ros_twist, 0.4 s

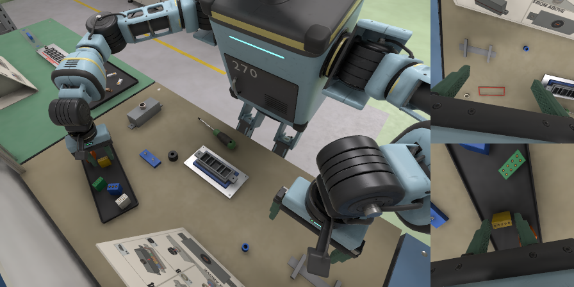R 571 -267 890, 0 0 -100, 93 -37 0, 43. L 451 327 1066, 0 0 -100, 0 -100 0, 110. Base. Camera 656 293 1504, -47 -41 -78, -65 76 -1

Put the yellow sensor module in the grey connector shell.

right_twist: {linear: {x: 0.000, y: 0.000, z: -0.001}, angular: {x: 0.00, y: -0.01, z: -0.01}}
right_gripper: {position: 0.000}
left_twist: {linear: {x: 0.000, y: 0.000, z: 0.000}, angular: {x: 0.00, y: 0.00, z: 0.00}}
left_gripper: {position: 0.110}
cmd_vel: {linear: {x: 0.000, y: 0.000}, angular: {z: 0.000}}
